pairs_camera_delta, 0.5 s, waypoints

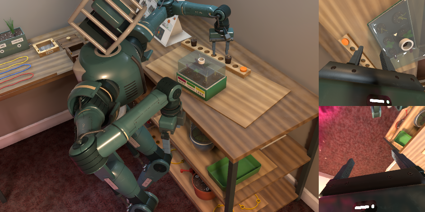R 44 104 1207, 7 74 67, 31 -66 69, 110. L 297 -265 1751, 7 74 67, -100 2 8, 50. Base. Camera 1191, -7 -74 -67

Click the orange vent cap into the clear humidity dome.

R: position x=+0 y=+0 z=+0 | L: position x=+139 y=+26 z=+88 rotation rx=-0.4 ry=+0.2 rz=-0.2 | base forward=+0 left=+0 turn_left=+0.0
